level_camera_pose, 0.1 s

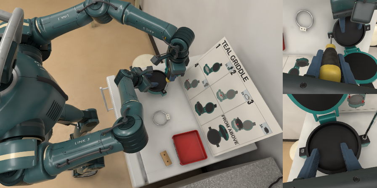R 87 834 478, 62 69 38, 52 0 -85, 46. L 151 695 426, 1 100 -1, -10 1 99, 29. Base. Camera 1743, 4 90 43, 100 -4 0
R522708369562569538552500415046 L538674356501600499490501599029 B500500500

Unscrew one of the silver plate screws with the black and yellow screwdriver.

R522711369561571537552500414046 L538675358500600500441500581000
